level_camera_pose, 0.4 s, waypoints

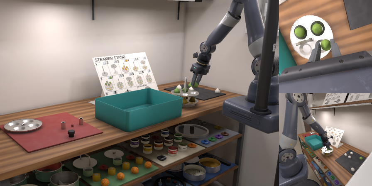R 332 415 1824, -20 95 24, 77 0 64, 29. Base. Camera 543, 1 26 97, 100 -3 0
R583604706480595524577500564029 B500500500

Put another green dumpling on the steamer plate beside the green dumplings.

R580606701480595524577500564029
